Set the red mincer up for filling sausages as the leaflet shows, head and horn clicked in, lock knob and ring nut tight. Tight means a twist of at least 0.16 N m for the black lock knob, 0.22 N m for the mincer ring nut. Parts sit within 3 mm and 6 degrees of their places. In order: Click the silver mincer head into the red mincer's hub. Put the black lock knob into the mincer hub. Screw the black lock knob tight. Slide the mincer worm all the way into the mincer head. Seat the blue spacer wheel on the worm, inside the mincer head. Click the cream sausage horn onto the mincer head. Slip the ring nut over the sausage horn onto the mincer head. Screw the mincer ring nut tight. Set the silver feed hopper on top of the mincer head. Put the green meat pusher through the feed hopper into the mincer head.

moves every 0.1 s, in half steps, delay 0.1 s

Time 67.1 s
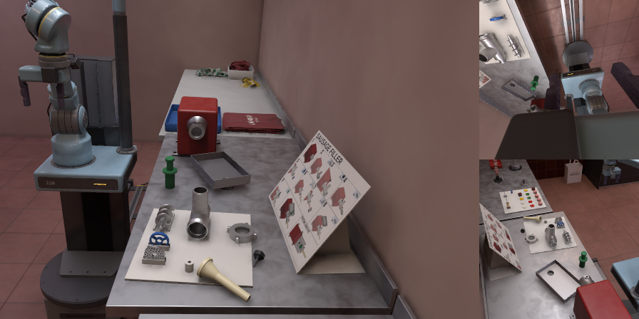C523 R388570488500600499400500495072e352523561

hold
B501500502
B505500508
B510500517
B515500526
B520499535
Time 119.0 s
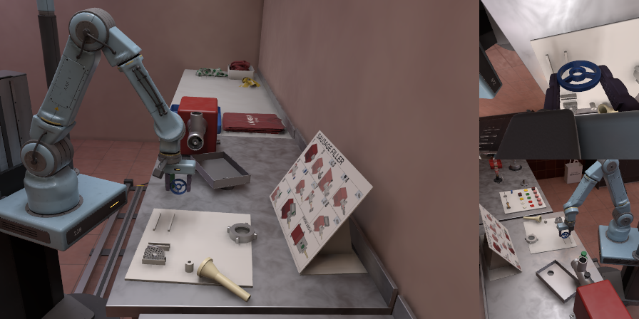C523 R454639519500600499600500500052e405524513

R518474625
R517474623501498502500
R516472626500496500500
R515476622e510512554
R512482614502498499500e512516553
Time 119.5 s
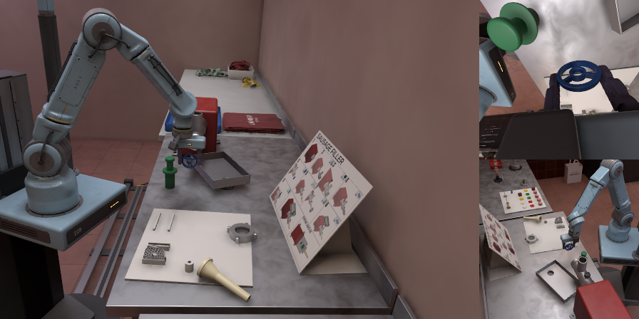C523 R459632553500600499600500503052e406525527

R506488597
R502494573
R500498549
R500500523
R499500511
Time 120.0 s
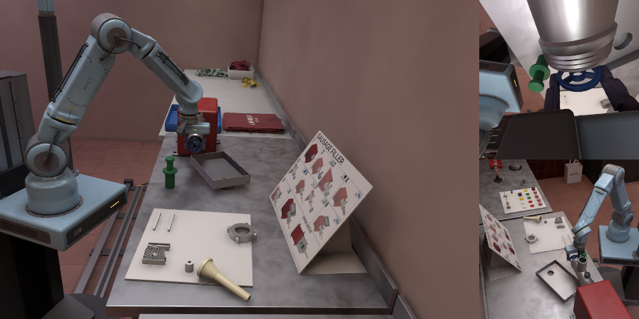C523 R460629578500600499600500504052e409529538

hold
hold
hold
R499500509503500501500
R496500518504500501500
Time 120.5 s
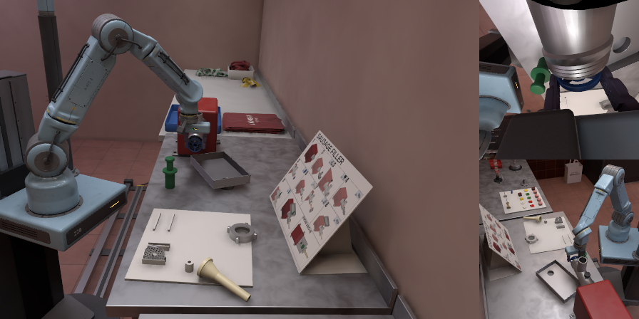C523 R460629579500600500600500504052e410529538

R496502518
R497502516502500499500
R501500515
R500500513
R499500509
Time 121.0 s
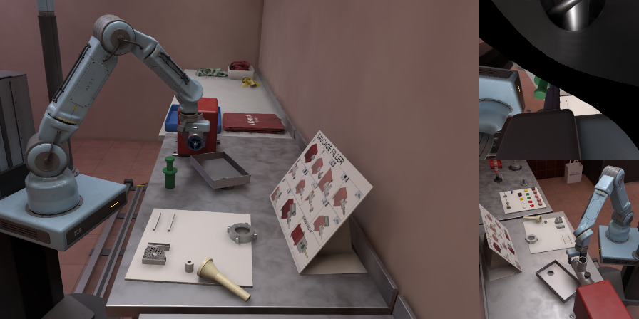C523 R460629583500600502600500504052e410529540

hold
hold
R500500500500500500500
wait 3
R501500502500500500512
hold
hold
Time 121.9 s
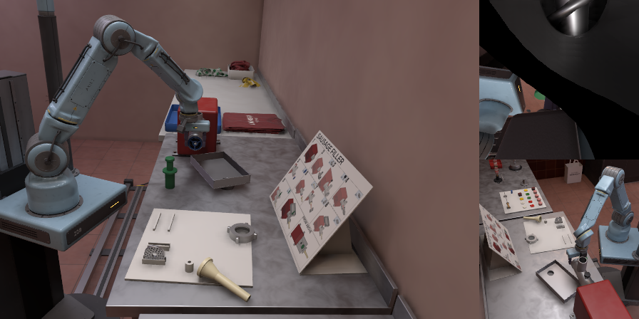C523 R460629584500600501600500504058e410530540

hold
R498500501
R494500500
R492500501
hold
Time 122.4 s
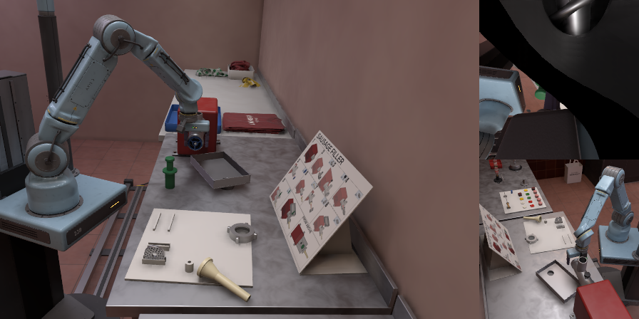C523 R459629584500600502600500504064e410529540

hold
R500500483504500501500
R503502467509500501500
R510506473522500503500
R513510495539500503460
